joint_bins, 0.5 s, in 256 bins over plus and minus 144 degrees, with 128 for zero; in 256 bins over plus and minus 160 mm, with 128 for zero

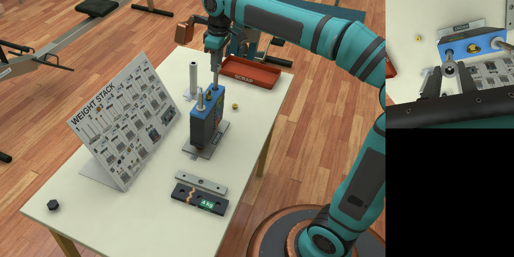R joints -26 -4 96 0 88 -19, 560 240 290, 0 1 -100, -70 71 0, 30. Base. Camera -282 630 914, 67 -24 -71, -34 -94 0

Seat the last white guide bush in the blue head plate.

128 128 133 128 123 128 47 128 128 128
